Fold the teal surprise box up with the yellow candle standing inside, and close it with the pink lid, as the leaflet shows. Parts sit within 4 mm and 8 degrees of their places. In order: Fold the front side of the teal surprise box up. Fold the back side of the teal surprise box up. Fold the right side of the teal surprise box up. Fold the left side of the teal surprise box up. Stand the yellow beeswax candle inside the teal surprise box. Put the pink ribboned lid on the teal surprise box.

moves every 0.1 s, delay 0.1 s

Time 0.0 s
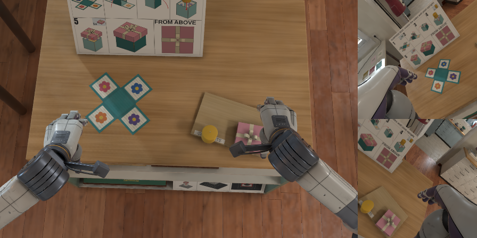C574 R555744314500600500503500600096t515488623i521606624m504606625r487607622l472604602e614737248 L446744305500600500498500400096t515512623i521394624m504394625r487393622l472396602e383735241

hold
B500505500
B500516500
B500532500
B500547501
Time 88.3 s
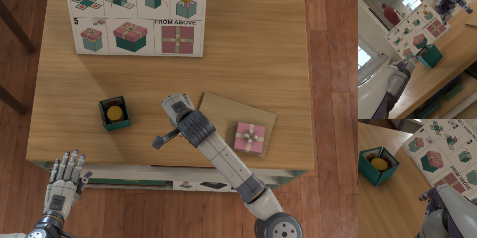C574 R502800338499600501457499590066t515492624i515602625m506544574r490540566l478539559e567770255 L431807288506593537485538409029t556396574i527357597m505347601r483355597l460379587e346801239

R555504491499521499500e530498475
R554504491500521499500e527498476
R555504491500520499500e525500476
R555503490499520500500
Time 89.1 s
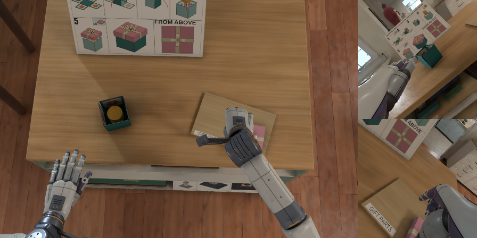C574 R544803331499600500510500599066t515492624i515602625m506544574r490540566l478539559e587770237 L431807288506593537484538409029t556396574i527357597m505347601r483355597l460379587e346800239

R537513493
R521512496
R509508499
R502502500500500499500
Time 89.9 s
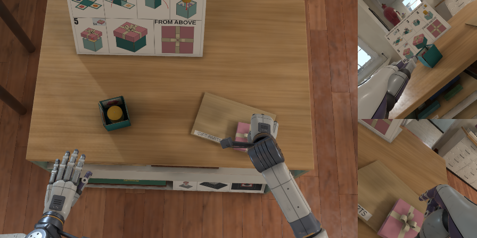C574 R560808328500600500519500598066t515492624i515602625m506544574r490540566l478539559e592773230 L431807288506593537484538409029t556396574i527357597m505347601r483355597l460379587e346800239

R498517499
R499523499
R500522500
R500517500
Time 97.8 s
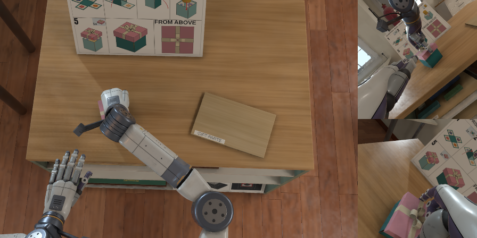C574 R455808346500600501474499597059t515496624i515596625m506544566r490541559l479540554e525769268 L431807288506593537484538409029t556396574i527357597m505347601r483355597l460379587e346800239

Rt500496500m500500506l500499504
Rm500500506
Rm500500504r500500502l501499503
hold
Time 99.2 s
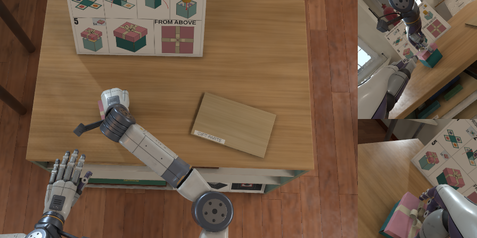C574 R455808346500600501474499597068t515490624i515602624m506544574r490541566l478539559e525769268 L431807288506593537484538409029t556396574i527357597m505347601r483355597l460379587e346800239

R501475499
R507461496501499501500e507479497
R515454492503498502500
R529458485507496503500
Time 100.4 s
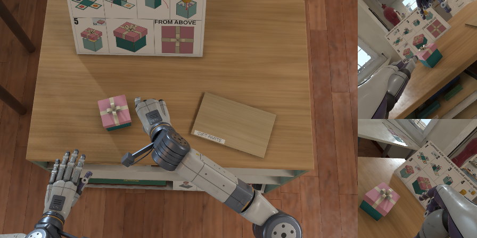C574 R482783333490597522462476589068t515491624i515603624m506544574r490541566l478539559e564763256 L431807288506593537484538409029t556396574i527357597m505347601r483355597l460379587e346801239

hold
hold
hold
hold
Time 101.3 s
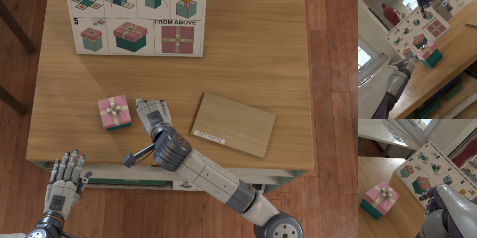C574 R482783332490597522462476589068t515491624i515603624m506544574r490541566l478539559e564763256 L431807288506593537484538409029t556396574i527357597m505347601r483355597l460379587e346801239

done
